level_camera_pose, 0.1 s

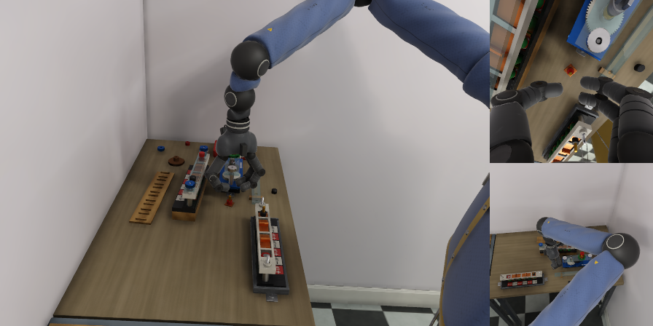R 12 552 944, 1 100 0, 90 -1 43, 26, tips 0 -25 159, 15 23 160, -15 23 160. Base. Camera 611, 3 45 89, 100 -8 0
R503638486501600500590499543026t500500500i500500500m500500500 B500500500

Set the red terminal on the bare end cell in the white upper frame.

R502644488501600501590499544026i500500501
